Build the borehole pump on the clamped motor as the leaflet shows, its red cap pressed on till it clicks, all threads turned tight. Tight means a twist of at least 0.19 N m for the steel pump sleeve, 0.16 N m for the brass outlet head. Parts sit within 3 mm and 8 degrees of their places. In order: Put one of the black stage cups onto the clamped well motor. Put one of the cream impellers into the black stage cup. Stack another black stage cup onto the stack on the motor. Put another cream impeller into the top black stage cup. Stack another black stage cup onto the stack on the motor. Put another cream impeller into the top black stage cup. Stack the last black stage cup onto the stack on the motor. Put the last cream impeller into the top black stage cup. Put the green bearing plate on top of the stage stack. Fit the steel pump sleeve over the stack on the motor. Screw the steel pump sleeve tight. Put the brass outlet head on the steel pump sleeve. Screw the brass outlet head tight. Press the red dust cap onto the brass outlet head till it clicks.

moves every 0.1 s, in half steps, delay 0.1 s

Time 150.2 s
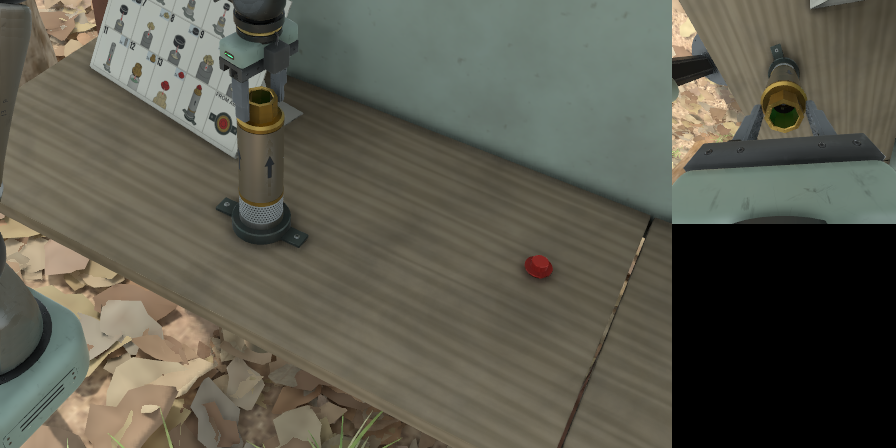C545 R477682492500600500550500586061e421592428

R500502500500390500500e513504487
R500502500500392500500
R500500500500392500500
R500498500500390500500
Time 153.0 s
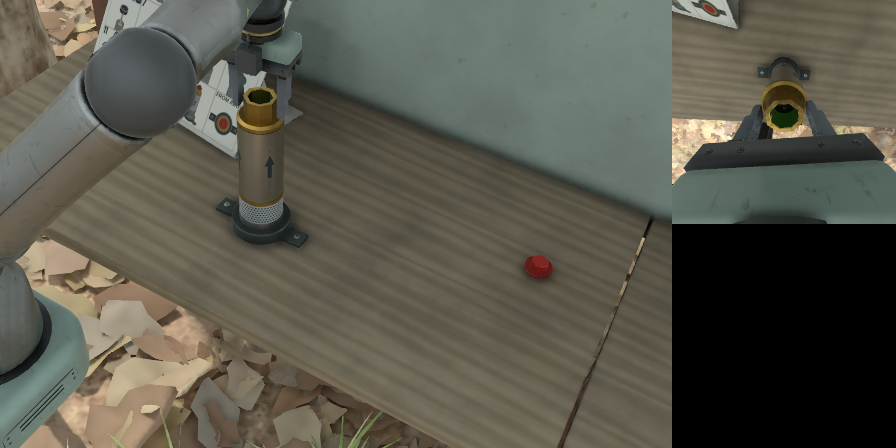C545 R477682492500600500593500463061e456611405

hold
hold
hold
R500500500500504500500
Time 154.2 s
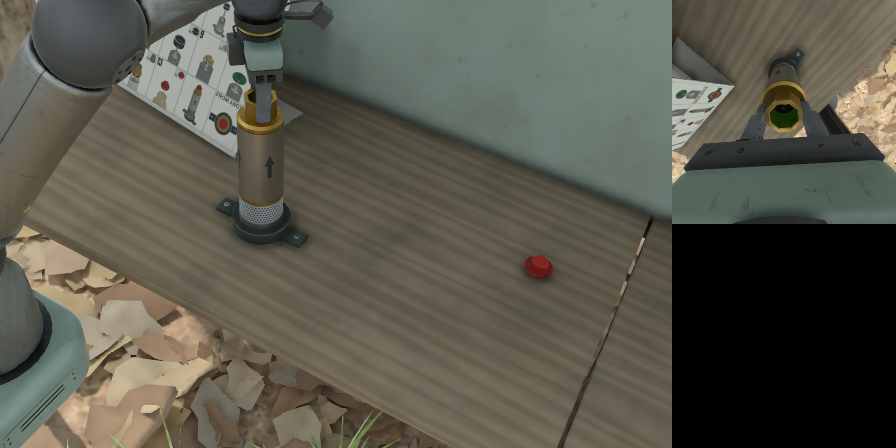C545 R477682492500600500511500401047e444601411

R498502500500608500500
R498502500500608500500e469484521
R498502500500606500500
R498502500500606500500
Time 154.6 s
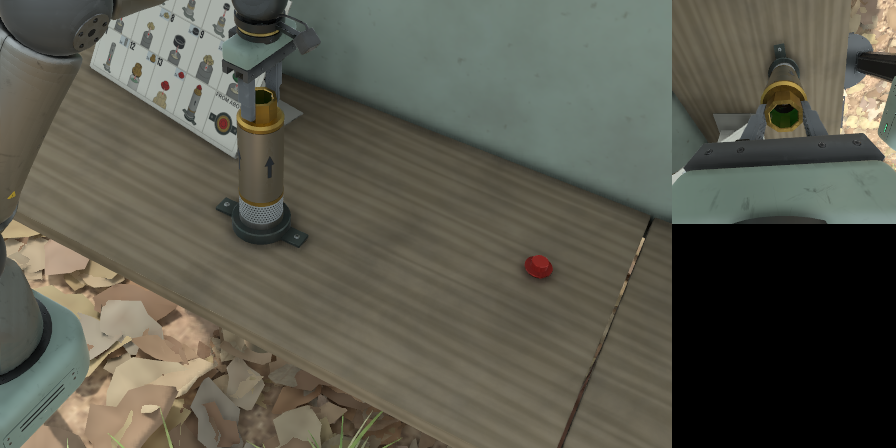C545 R477682492500600500435500424047e436597416

R498502500500608500500
R498502500500608500500
R498502500500606500500
R498502500500608500500e485496513
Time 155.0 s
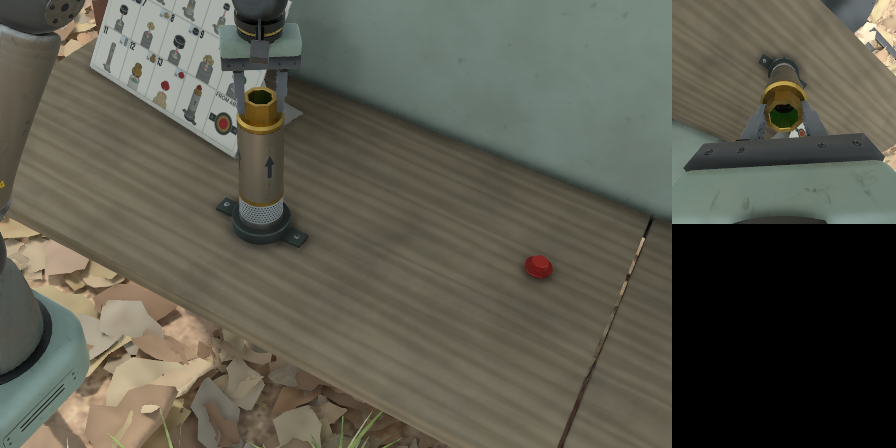C545 R477682492500600500400500504047e429594422

R498502500500608500500
R500502500500608500500
R500502500500606500500
R500502500500606500500
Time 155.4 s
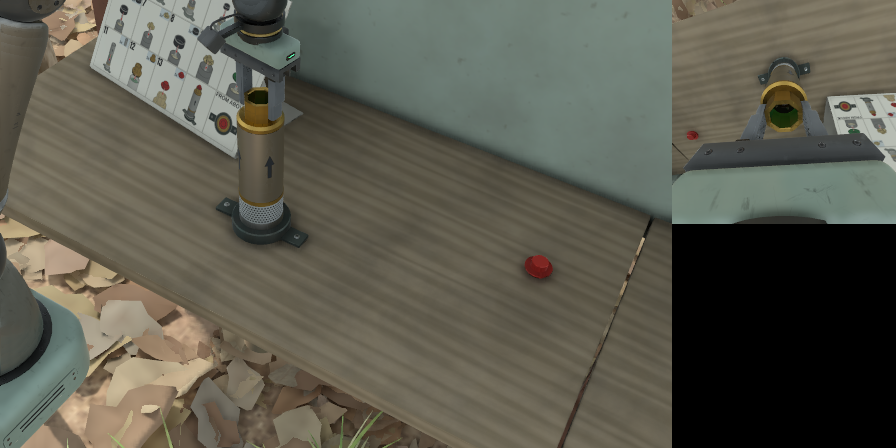C545 R477683492500600500435500576047e425593424

R500502500500606500500
R500502500500606500500e492498506
R500502500500606500500
R500502500500606500500
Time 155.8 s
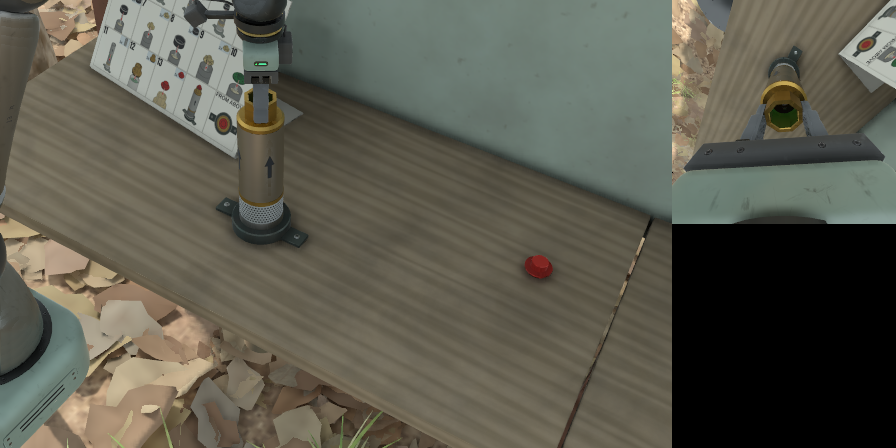C545 R477683492500600500500500600047e424592426

R500502500500606500500
R500502500500608500500
R500502500500608500500
R500502500500606500500
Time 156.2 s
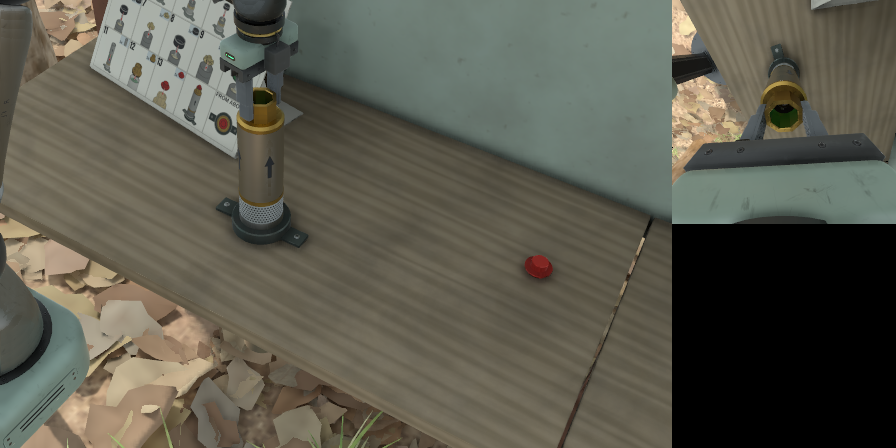C545 R477683492500600500573500568047e421592428

R500502500500606500500e496498504
R500502500500604500500
R500502500500592500500
R500502500500578500500
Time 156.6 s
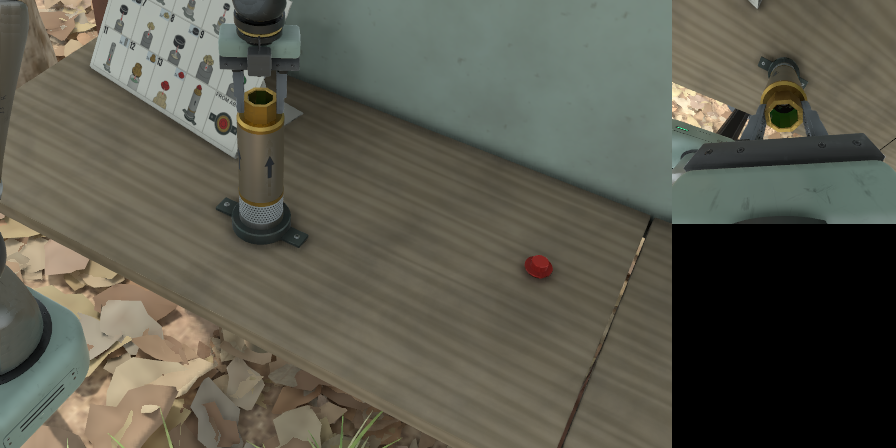C545 R477683492500600500600500496047e420592430

R498502500500560500500
R498500500500544500500
R498500500500524500500
hold
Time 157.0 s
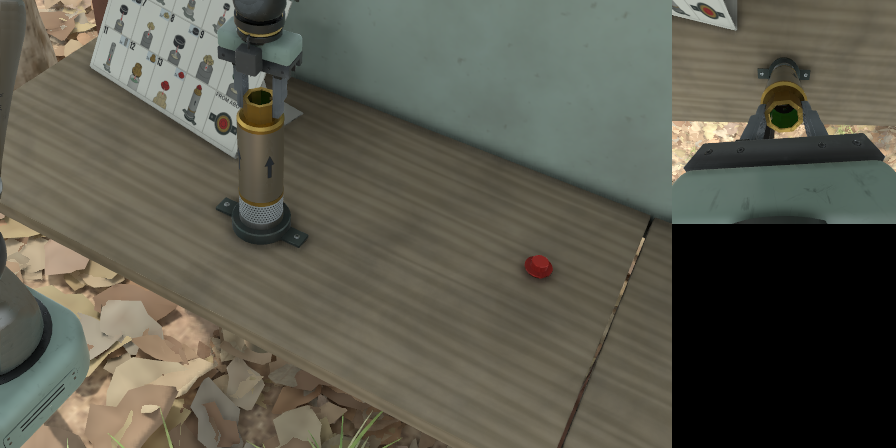C545 R477683492500600500592500460047e419591431

R498500498500510500500
hold
R498500498500510500515
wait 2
R500500500
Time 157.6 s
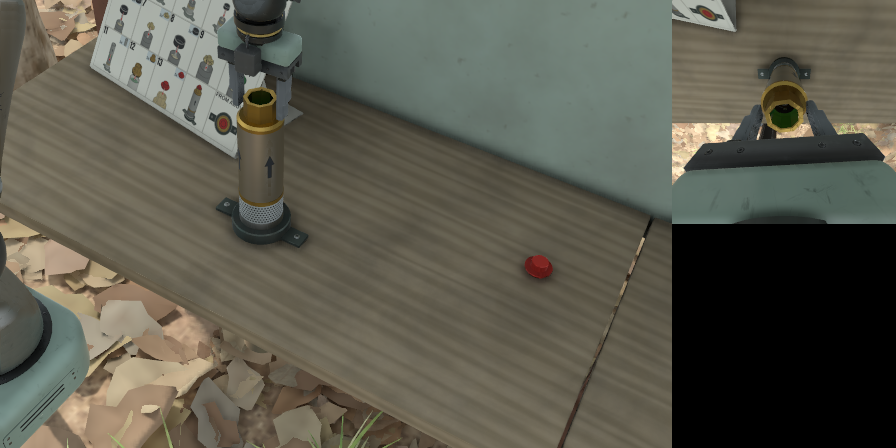C545 R477683492500600500591500458062e419591431

hold
hold
R500486500
R502470500
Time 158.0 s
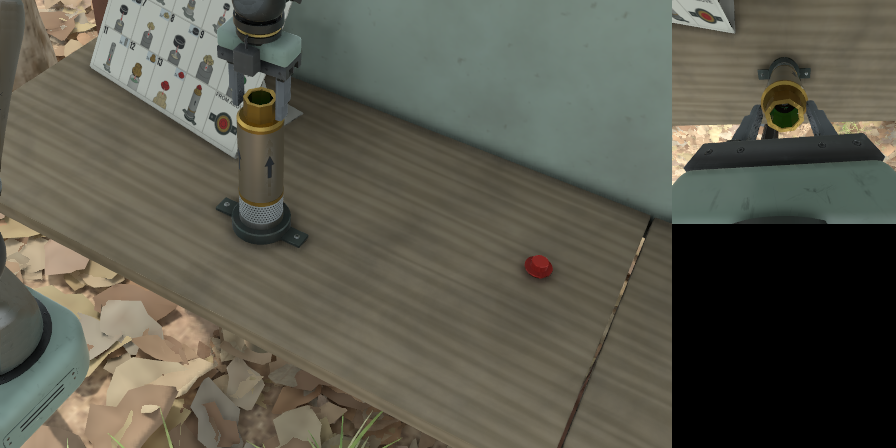C545 R477683492500600500590500456062e418591431

R506452500
R512442497502500500500
R526450493504502498500
R540468490506504496500
